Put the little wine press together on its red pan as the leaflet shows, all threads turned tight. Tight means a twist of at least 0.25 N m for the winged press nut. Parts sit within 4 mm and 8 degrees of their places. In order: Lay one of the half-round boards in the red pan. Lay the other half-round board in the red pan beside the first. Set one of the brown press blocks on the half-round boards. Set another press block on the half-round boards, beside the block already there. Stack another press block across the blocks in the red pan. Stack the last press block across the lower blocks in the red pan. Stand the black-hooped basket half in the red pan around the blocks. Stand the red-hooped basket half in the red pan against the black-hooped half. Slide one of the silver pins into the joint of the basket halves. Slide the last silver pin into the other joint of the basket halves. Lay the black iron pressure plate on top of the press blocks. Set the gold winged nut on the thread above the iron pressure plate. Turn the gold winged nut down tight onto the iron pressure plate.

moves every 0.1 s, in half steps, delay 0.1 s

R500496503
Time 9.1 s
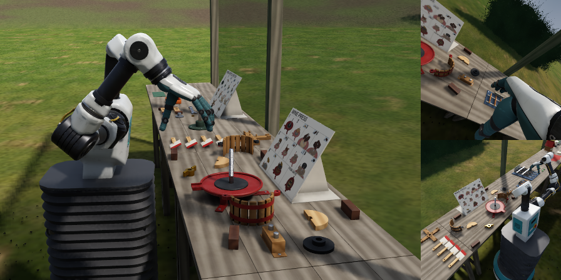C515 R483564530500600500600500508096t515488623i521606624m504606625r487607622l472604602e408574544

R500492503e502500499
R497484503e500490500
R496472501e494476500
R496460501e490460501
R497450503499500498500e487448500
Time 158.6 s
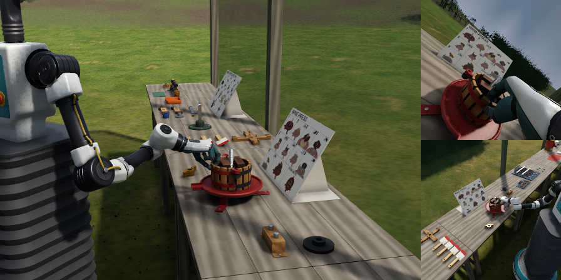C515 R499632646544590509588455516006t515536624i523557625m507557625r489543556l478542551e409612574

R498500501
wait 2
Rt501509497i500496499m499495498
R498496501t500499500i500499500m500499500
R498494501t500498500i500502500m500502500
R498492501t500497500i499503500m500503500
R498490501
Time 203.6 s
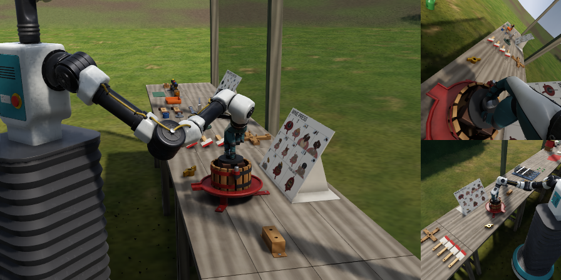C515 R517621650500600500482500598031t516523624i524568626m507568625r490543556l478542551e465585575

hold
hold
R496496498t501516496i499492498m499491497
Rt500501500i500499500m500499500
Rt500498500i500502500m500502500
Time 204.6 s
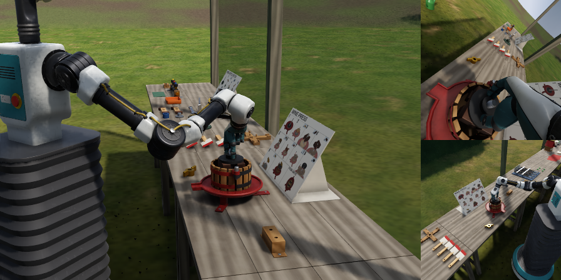C515 R517621650500600500482500598062t515508625i524584626m507585626r490541559l478541553e465585575

Ri500511500m499510500
Rr500500504l500500502
hold
Rr500500502
R498488501l501500502
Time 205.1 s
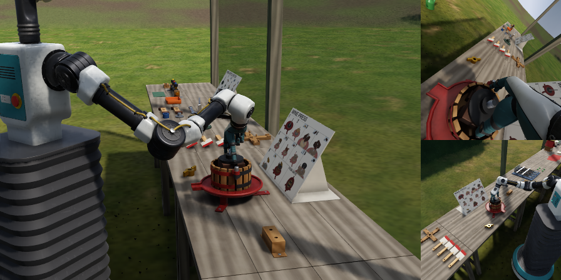C515 R517621650500600500482500598093t515493625i524601626m506600626r490540565l478539557e465585575

R498478501r500500501
R497458500
R497438500l500500501
R489432512500498500500
R468450537500492500500
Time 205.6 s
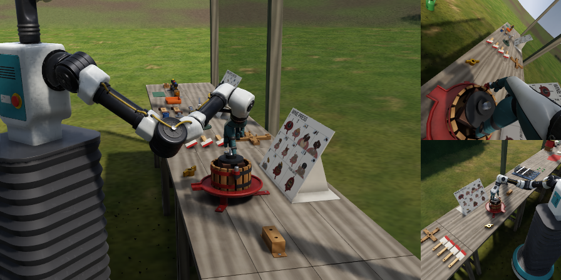C515 R517612650501600500482500598093t515493625i524601626m506600626r490540566l479539559e467582575

R452482561500488500500
R444512576500486500500
R442532580500486500500
R441542579500486500500
R443544575500486500500
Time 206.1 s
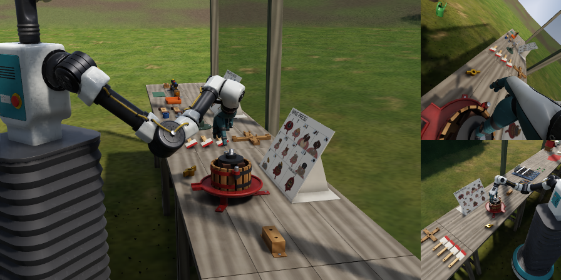C515 R505613667500600501471499596093t515493625i524601626m506600626r490540566l479539559e460592594

R443546575500486500500
R444548573499486498500
R443552572499486498500
R444552571500488500500
R446552569500488500500
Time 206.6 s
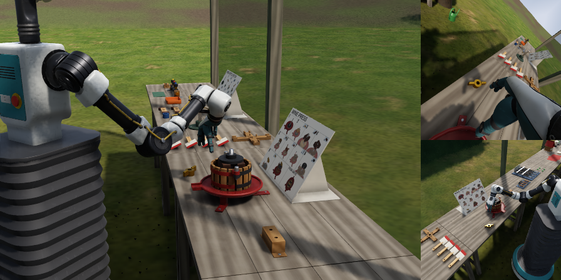C515 R491626687500600500459500591093t515493625i524601626m506600626r490540566l479539559e447598615

R447554568502488499500
R447558568502488499500
R451558563502488499500
R458554556500490500500
R467548541500492500500
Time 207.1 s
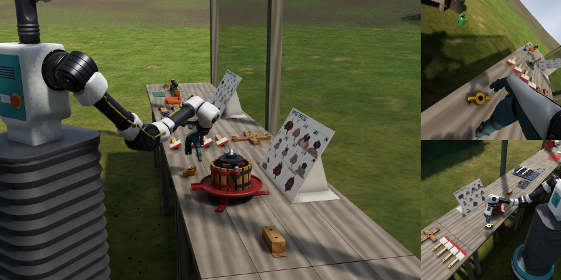C515 R478642704500600500450500586093t515493625i524601626m506600626r490540566l479539559e437596630

R481538524
R491528508
R496516501
R497508500502500499500
R497500500
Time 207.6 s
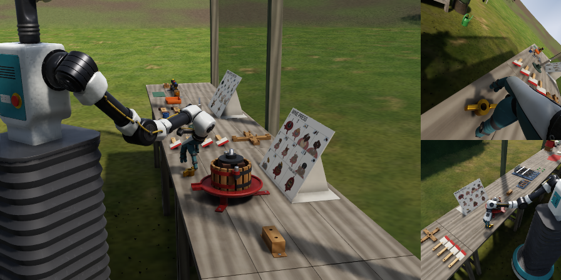C515 R475651709500600500448500585093t515493625i524601626m506600626r490540566l479539559e436594634

hold
hold
hold
R497514500t500510500i500490500m500490500
R497532500499500498500t500511500i500489500m500489500
R497536500t500510499i500491499m500489499
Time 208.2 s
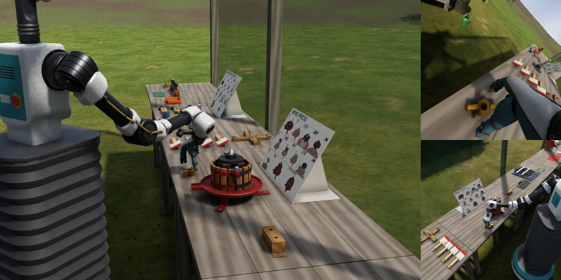C515 R475653709500600500447500585081t515498625i524594626m506595626r490540566l479539559e436594634

R497526500t500509499i500491499m500488499
R497514500t500511500i500489500m500488500
Rt500512500i500487500m500488500
Rt500511500i500488500m500489500
Rt500510500i500488500m500488500
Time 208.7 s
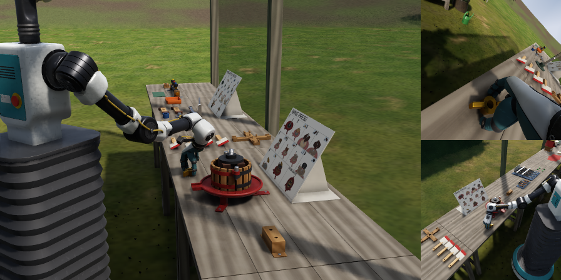C515 R475659709501600500448500585047t515515624i524577625m506576625r490540566l479539559e436593635

Rt500509500i500490500m500490500
Rt500509500i500495500m500496500
Rt500503499m500498499
Rt501514496i499493498m500493497r500500497l500500498
Rt502524492i498488496m500488495
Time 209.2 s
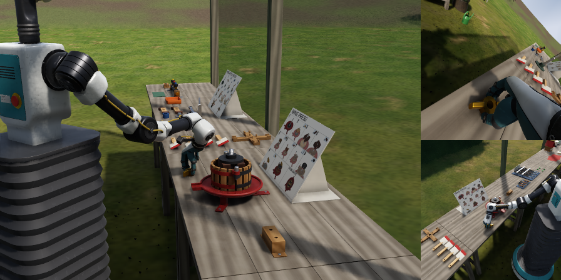C515 R475659709501600500448500585033t515521624i524569626m506569625r490540566l479539559e436593635

Rt502527492i498487496m500487495r500500497l501500497
R497494500t502525493i498487496r500500497
R497484500t502519495i499489497m500490497r500500497l501501498
R499472496r500500497l501500498
R509452482500502500500t502521495m500489497r500500497l500500498
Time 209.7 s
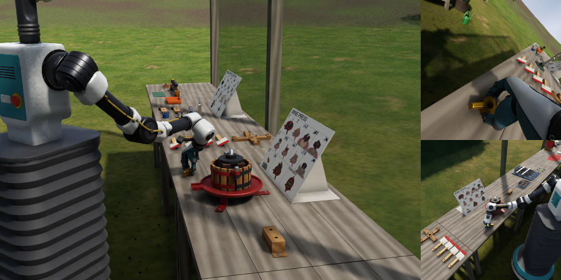C515 R475657709501600500447501585031t515522624i524568625m506568625r490540561l479540555e436594634

R521436466500506500500t503524494i498487497m499488496l500500498
R536424449500510500500t503527492i497486496m499486495r500501497l500500498
R544422437500512500500t503528491i497485496l500501498
R547422432500512500500
R547424432500512500500r499501499l500501499
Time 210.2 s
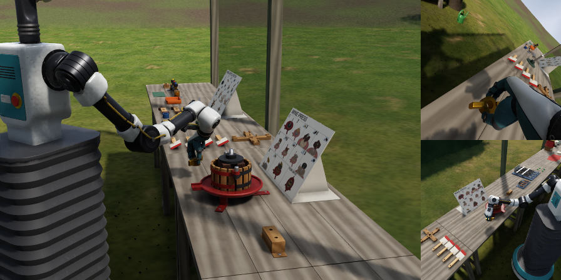C515 R485640696501600500455500589030t515523624i524568626m506568625r490541557l479541552e441599622

R548426430500512500500
R548428430500512503500
R549430427498512501500r500501499l500501499
R550428426500512500500
R552432425500512500500
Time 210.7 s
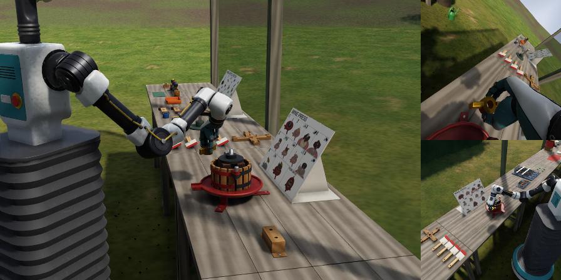C515 R498622677500600500465500594030t515523624i524568626m506568625r490542556l478542551e454596603

R552434425500514500500
R552436425500514500500
R552440425500512500500
R550452426500512500500
R545464436500512500500
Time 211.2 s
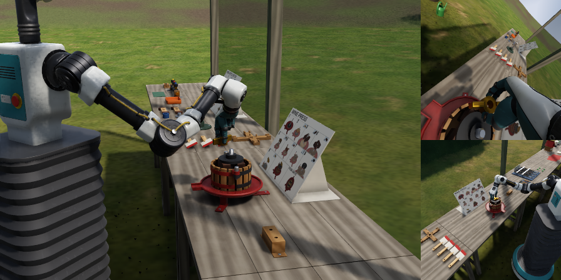C515 R512608658500600500476500597030t515523624i524568626m506568625r490542556l478542551e466585582

R531486453500508500500
R518502472500506500500
R505510488
R499508496
R497502500
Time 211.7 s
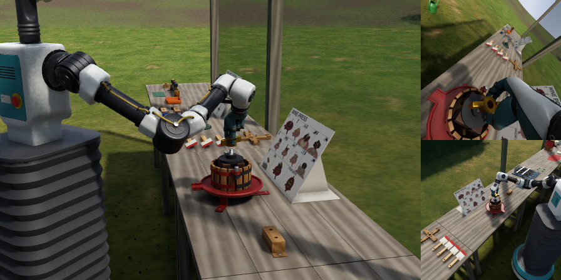C515 R517609650500600500481500598030t515523624i524568626m506568625r490542556l478542551e468581575

hold
hold
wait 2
R497496500
R497500500500502500500
R497504500
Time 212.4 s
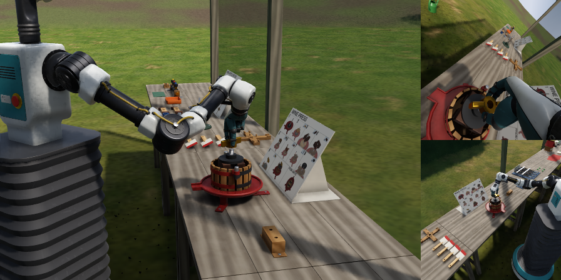C515 R517610650500600500481500598030t515523624i524568626m506568625r490542556l478542551e468581575

R497508500
R497508500
R496506498
R496506498
R497502500
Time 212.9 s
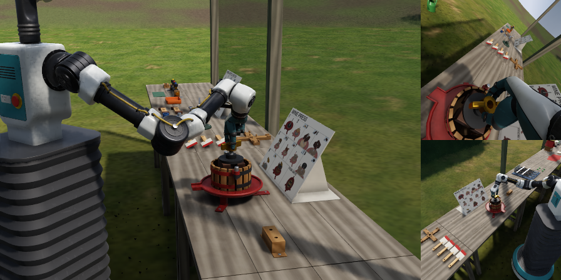C515 R517613650500600500481500598030t515523624i524568626m506567625r490542556l478542551e467582575

R497494500
hold
hold
hold
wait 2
R497494500500506500500
